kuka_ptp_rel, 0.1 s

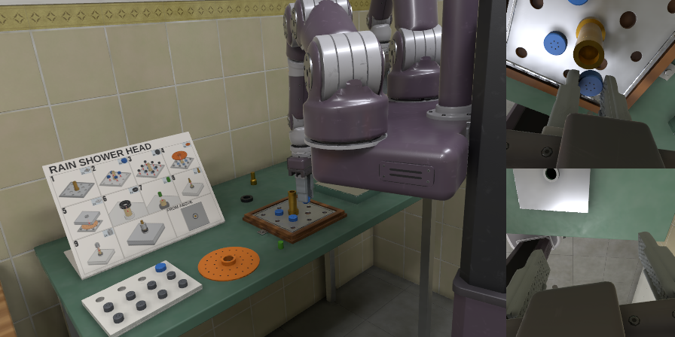R joints 56 14 20 105 0 41 -57, 263 -491 315, 0 0 -100, 0 -100 0, 94. L joints -49 61 16 81 -1 23 53, 344 -142 76, 0 1 -100, 6 -100 -1, 24. Torso joints 853. Base. Camera -211 756 510, 61 -73 -31, -79 -61 -10

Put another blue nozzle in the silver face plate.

L: PTP_REL {A1 -0.01, A2 0.51, A3 -0.09, A4 -0.50, A5 0.01, A6 0.08, A7 0.00}
L: GRIP(0.0)
